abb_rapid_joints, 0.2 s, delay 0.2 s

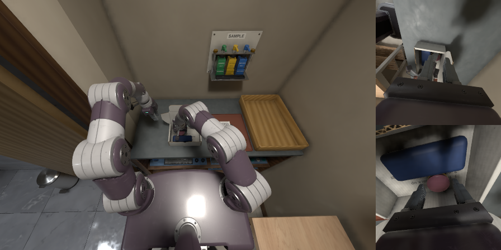R joints -30 57 32 63 -23 18 53, 505 41 885, 23 0 -97, 2 100 0, 67. L joints 6 22 44 67 15 49 -108, 505 190 1073, 2 -20 -98, 100 -2 2, 26. Torso joints 846. Base. Camera 15 0 1710, 55 -1 -83, -2 -100 0
T_ROB_R: MoveAbsJ [-30.5,56.9,32.0,62.6,-23.0,17.9,52.7], vmax, fine, tool0;
T_ROB_R: g_MoveTo 67.0;
T_ROB_L: MoveAbsJ [5.8,21.5,44.0,67.0,15.4,48.6,-107.5], vmax, fine, tool0;
T_ROB_L: g_MoveTo 26.1;
Set_torso [846.3];
Set_base [0.0,0.0,0.0];

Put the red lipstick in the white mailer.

T_ROB_R: MoveAbsJ [-25.0,38.4,33.8,78.4,-16.7,18.9,45.9], vmax, fine, tool0;
T_ROB_R: g_MoveTo 46.0;
T_ROB_L: MoveAbsJ [5.7,21.7,44.0,66.9,15.4,48.7,-107.4], vmax, fine, tool0;
Set_base [0.0,-0.1,0.0];
